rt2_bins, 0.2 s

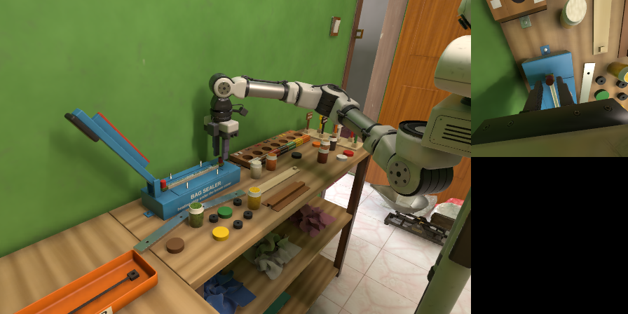R 769 131 99, 1 -2 -100, -100 -1 -1, 28. Base. Camera 149 743 495, 61 -67 -42, -73 -68 4

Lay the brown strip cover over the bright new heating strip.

0 108 117 139 128 128 128 190 128 128 128
